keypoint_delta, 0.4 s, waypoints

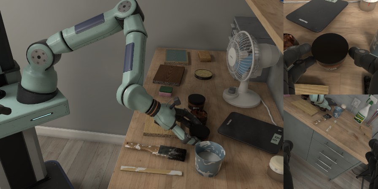R -394 435 588, 88 46 10, 26 -30 -92, 152, tips 0 -92 177, 15 90 178, -15 90 178. L 194 634 773, 83 56 -2, -3 0 -100, 74, tips 0 49 177, 15 -50 178, -15 -46 178. Camera 670, 0 52 86, 100 0 0

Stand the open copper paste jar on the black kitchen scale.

R500500500 L498499500501499492501499508t500505500i500498500m500493500
